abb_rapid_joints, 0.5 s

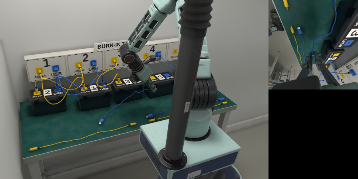R joints 17 32 38 128 -73 59 -31, 435 -57 144, 16 -56 -81, 96 28 0, 11. Torso joints 340. Camera -530 473 795, 78 -35 -52, -39 -92 4
MoveAbsJ [17.5,32.2,38.0,127.9,-73.3,58.8,-30.6], vmax, fine, tool0;
g_MoveTo 10.7;
Set_torso [340.2];

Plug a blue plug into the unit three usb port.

MoveAbsJ [49.7,34.6,54.0,108.6,-33.5,52.0,-76.3], vmax, fine, tool0;
g_MoveTo 0.0;
